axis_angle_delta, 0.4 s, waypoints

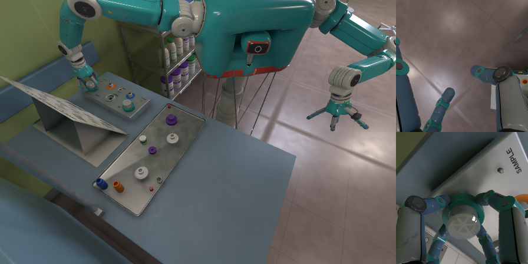R -103 -749 914, 1 1 -100, 60 80 1, 50, tips 0 -30 123, 33 0 123, 0 33 123, -31 0 123. L 418 273 993, 27 28 -92, 66 -75 -3, 36, tips 0 25 124, 96 0 108, 0 -24 123, -96 0 108. Base. Camera 762 -400 1578, -57 16 -81, 22 98 3

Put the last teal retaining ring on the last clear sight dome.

right position: 0.0 0.0 0.0; rotation: 0.02 0.01 -1.00 46.7; gripper: 3.5; thumb: 0.0 1.5 -0.5; index: -2.4 0.4 -0.9; middle: 0.3 -2.4 -0.9; ring: 2.1 0.4 -0.8
left position: 0.0 0.0 0.0; gripper: 3.6; index: -0.1 0.0 0.0; middle: 0.0 -0.1 0.0
